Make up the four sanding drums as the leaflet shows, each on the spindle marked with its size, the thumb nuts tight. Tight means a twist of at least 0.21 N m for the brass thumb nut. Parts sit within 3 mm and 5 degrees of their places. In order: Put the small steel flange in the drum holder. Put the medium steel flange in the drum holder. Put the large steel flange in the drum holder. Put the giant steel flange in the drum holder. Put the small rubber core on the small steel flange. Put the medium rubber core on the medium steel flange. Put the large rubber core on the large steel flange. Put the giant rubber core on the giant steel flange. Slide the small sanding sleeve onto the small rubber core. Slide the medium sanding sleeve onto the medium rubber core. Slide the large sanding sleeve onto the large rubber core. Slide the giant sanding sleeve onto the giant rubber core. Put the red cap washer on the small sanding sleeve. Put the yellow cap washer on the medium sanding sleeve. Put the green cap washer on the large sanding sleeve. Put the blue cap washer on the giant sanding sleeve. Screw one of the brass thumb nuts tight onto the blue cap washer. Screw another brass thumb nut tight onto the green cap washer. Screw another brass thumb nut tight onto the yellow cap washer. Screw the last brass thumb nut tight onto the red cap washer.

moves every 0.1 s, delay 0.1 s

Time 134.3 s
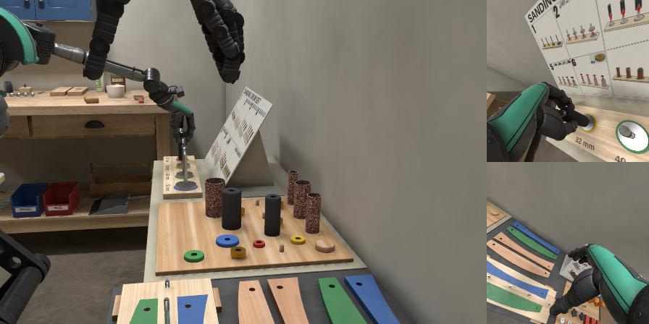C516 R483510358499600500599501512096t515488623i521606624m504606625r487607622l472604602e400509315 L453587620500600501435501424019t515472624i524438625m506437625r490457556l478459551e362511569

Lt500501500i500499500m500499500
L500501500t500501500
Lt500501500i500498500m500498500
Lt500502500i500498500m500498500
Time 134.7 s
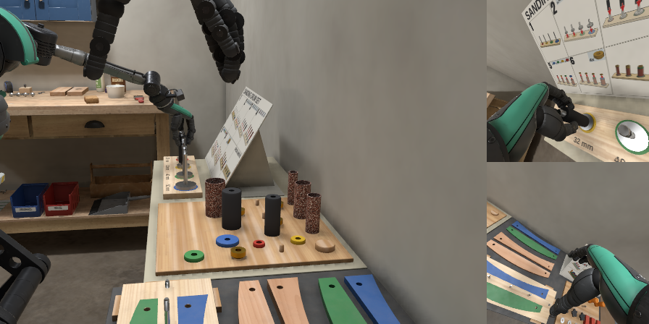C516 R483510358499600500599501512096t515488623i521606624m504606625r487607622l472604602e400509315 L453589620500600502435501424023t515474625i524437625m506436625r490457556l478459551e363512569

Lt500505500i500493500m500494500r500501501l500501501
L500499500t500507500i500491500m500492500r500503503l501502503
Lt500504500r500502506l500502505
hold
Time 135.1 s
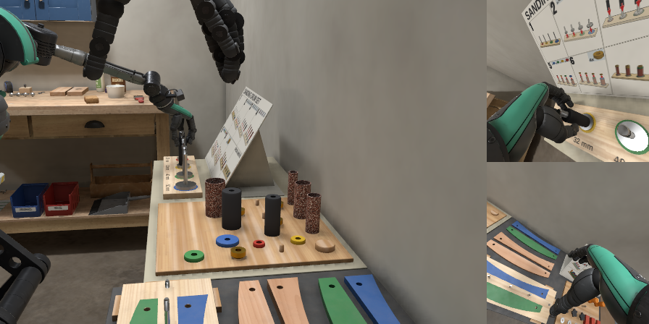C516 R483510358499600500599501512096t515488623i521606624m504606625r487607622l472604602e400509315 L453589620500600502435501424035t515479625i524429625m506429625r490460558l478460553e363512569

L500494500t500502500i500497500m501497500r500500503l500500502
L500482499t500505500i500495500m501495500r500500502l500499503
L503469494r500500502
L508461484500501500500r500500502l501500502
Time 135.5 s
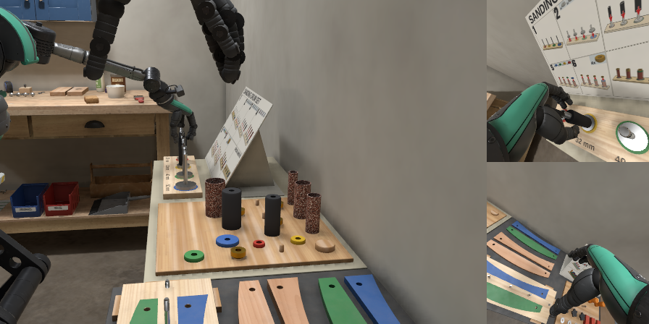C516 R483510358499600500599501512096t515488623i521606624m504606625r487607622l472604602e400509315 L453585620500600502435501424044t515483625i524424625m507424625r490460562l478460557e362511569

L514462472r500500502l501500501
L520473461500502500500r500500502l501500501
L525485454r500500502l500500501
L527495450500502501500l500501501
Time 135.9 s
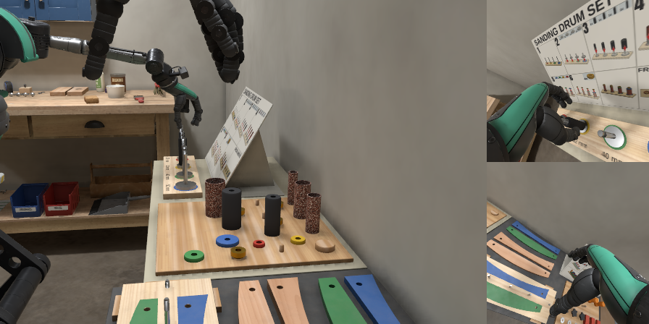C516 R483510357499600500599501512096t515488623i521606624m504606625r487607622l472604602e400509315 L459572607501600502434502425048t515485625i524422625m507422625r490460565l479460559e360508569

L527501449499502501500
L527504449499502500500
L527506449500502500500
L527506449500503500500
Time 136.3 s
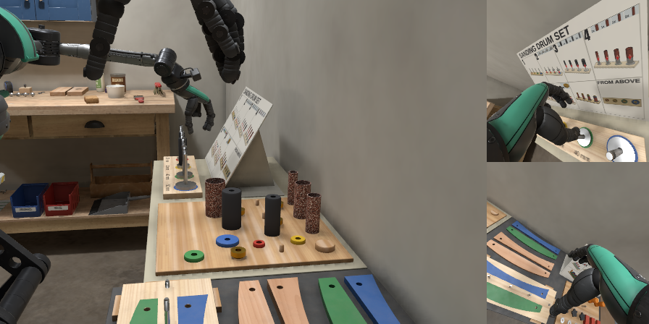C516 R483510358499600500599501512096t515488623i521606624m504606625r487607622l472604602e400509315 L470572587500600501432501427048t515485625i524422625m507422625r490460566l478461560e366513570

L527506449
L527506449500502500500e533521495
L528506449500503500500e534519493
L527505449
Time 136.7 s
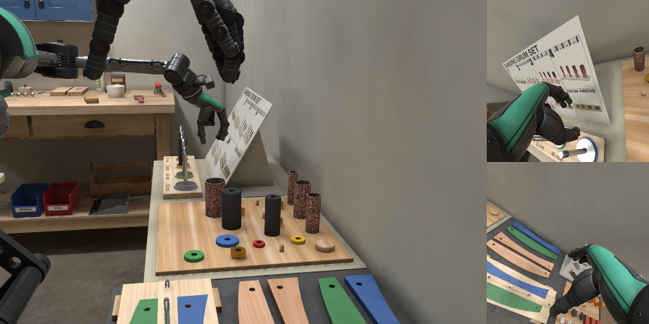C516 R483510358499600499599501512096t515488623i521606624m504606625r487607622l472604602e400509315 L481575566500600501430501429048t515485625i524422625m507422625r490460566l478461560e378522569

L527506449500502500500
L527506449500502499500
L527506450500503499500
L527506450
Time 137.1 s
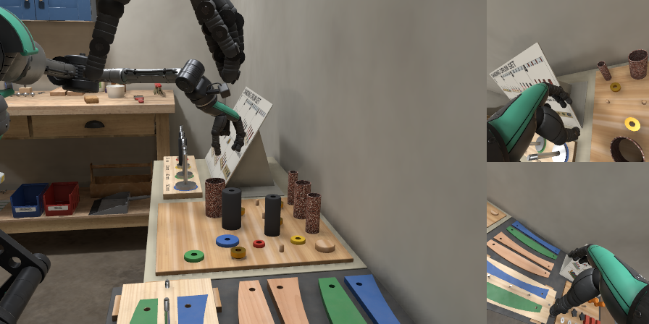C516 R483510358499600500599501512096t515488623i521606624m504606625r487607622l472604602e400508315 L492578545500600501427501431048t515485625i524422625m507422625r490460566l478461560e394531563

L527506450500502500500e539513475
L526506449500502500500e538510473
L527505449500502500500e536509470
L527506449500502500500e534509467
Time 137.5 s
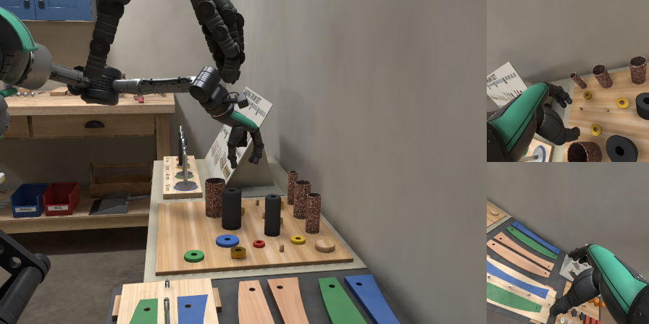C516 R483510358499600499599501512096t515488623i521606624m504606625r487607622l472604602e400509315 L503580524500600500426500433048t515485625i524422625m507422625r490460566l478461560e409537553

L526506450500502499500e533507464
L525506451500502499500e530505463
L523507457e526503465
L519508466
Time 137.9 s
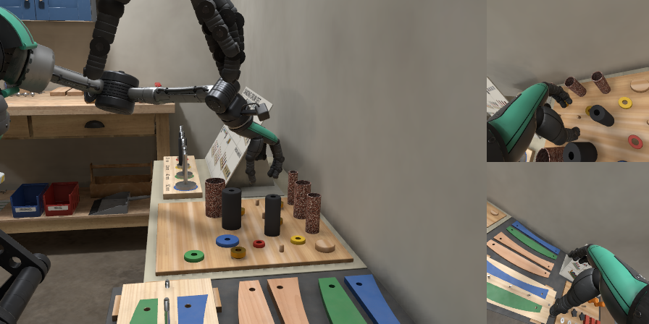C516 R483510358499600499599501512096t515488623i521606624m504606625r487607622l472604602e400508315 L514583503499600500424500435048t515485625i524422625m507422625r490460566l478461560e423540539

L512508477
L505504489
L501500498500501499500
hold
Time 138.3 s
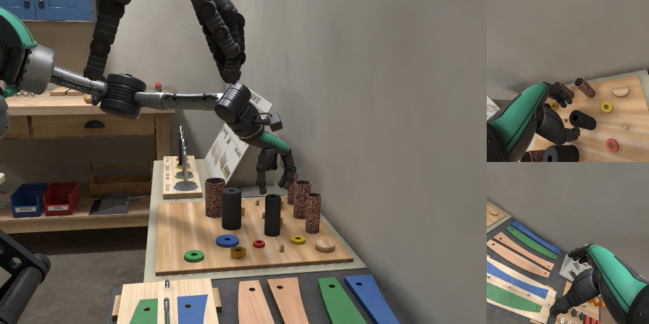C516 R483510357499600500599501512096t515488623i521606624m504606625r487607622l472604602e400509315 L518586495500600500424500435048t515485625i524422625m507422625r490460566l478461560e429540529

hold
hold
L500510500t500497500i500502500m500502500
L500519500t500496500m500501500
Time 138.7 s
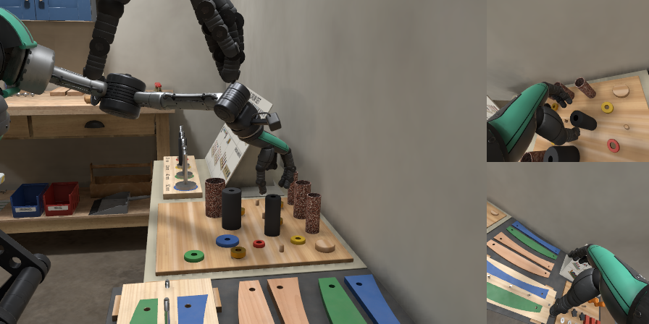C516 R483510358499600500599501512096t515488623i521606624m504606625r487607622l472604602e400509315 L518586495500600500423500436048t515485625i524422625m507422625r490460566l478461560e429541530

L500522500t501491499i499504500m500504500r500500498l501500499
L500517500t500496500i500504500m500504500r500500501l501500500
L500511500t500496500i500505500m500504500r500500501
Lt499497500i500505500m500504500r500500501l500500501
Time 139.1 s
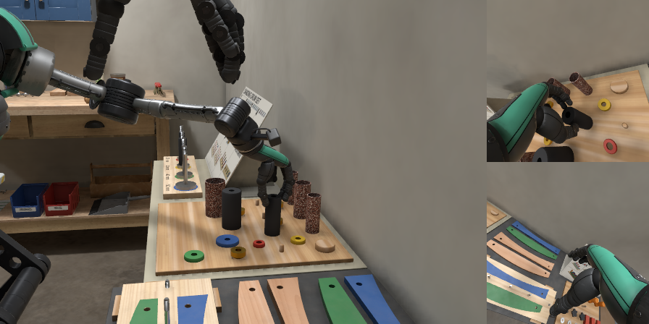C516 R483510358499600500599501512096t515488623i521606624m504606625r487607622l472604602e400509315 L518594495500600500423500436037t515479624i524426625m507426625r490460566l479461559e428543528

L500502500t500496500i500505500m500504500
L500501500t500496500i500505500m500504500
Lt500501500i500505500m500504500
Lt500498500i500501500m499500500
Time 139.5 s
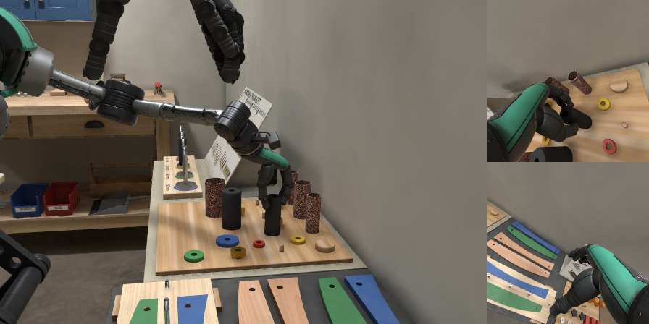C516 R483510357499600500599501512096t515488623i521606624m504606625r487607622l472604602e400509315 L518595495500600500423500436031t515477625i524431626m507430625r490460566l479461560e428544528

Lt501490498i499503499m500502499r500500498l500500499
Lt501482496i499505498m500504498r500500497l501500497
Lt501481495i499507498m500507498r500500497
L500499500t501484496i499508498r500500497l501500497
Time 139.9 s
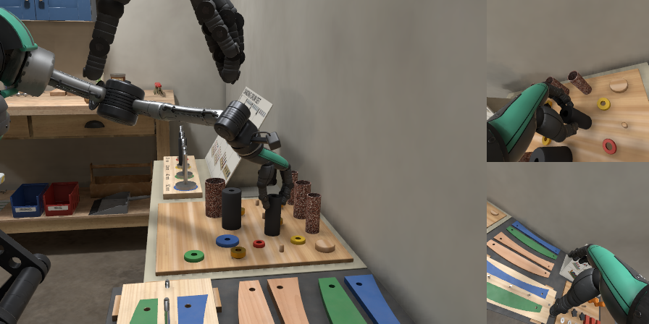C516 R483510357499600500599501512096t515488623i521606624m504606625r487607622l472604602e400509315 L518595495500600500423500436029t515475624i524432625m506431625r490460565l479461559e428544528

L500497500t502484496i499509498m499509498r500500497l501500497
L500493500r500500497
L500490500r500500497l500500498
L499487500m500508497r500500497l500500498
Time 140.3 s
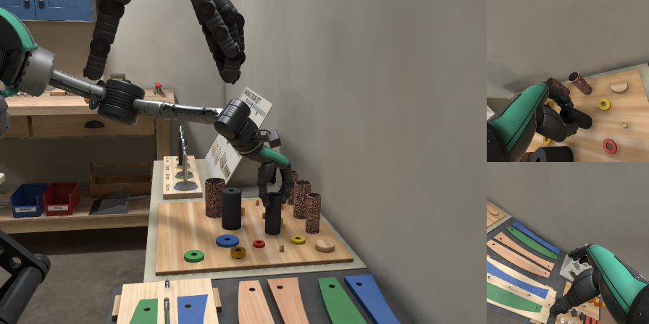C516 R483510358499600500599501512096t515488623i521606624m504606625r487607622l472604602e400509315 L518593495500600500423500436028t515475624i524432625m506431625r490460561l480461555e428544528

L498485502
L496483510t501483496r500499498l500499498
L492483520e492491519
L487483533
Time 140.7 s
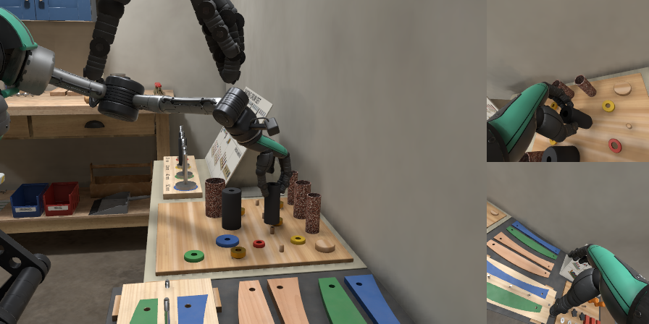C516 R483510357499600500599501512096t515488623i521606624m504606625r487607622l472604602e400509315 L518588497500600500423500436028t515475624i524432625m506431625r491460558l479461553e428542530

L482482542500499501500r499499499l500499499
L480483548499499501500
L480482550
L479484550r500498499l500499499
